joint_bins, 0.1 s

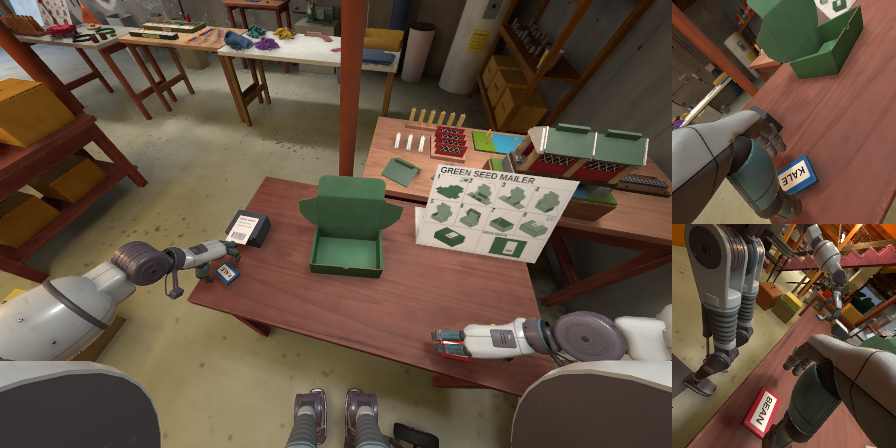R joints -6 103 -47 137 101 -7 -77, 208 -332 85, 10 -1 -99, 10 100 0, 104, tips 21 -4 153, 30 120 155, 6 121 155. L joints -13 63 -4 121 53 -43 -9, 446 381 49, 5 8 -100, -80 60 0, 77, tips 21 -9 153, 29 -107 155, 6 -107 154. Torso joints 553. Base. Head 0 54. Camera 122 0 744, 59 0 -81, 0 -100 0

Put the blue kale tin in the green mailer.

128 128 128 128 128 128 128 223 128 128 128 128 128 128 128 128 128 129 126 125 126 127 129 126 167 128 128 128 128 128 128 128 128 128 128 128 128 128 128 128
